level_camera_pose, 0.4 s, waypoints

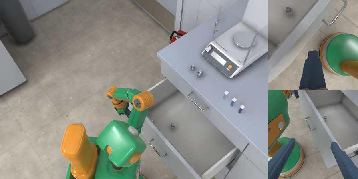R 103 1250 320, -14 66 74, 98 1 18, 80. L -93 1406 700, 35 92 -16, -17 -10 -98, 0. Camera 1627, -5 84 53, 100 6 0
R526812330486566574598501518080 L477851425535592484483490402000

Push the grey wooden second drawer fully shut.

L478851426535592484483490402000
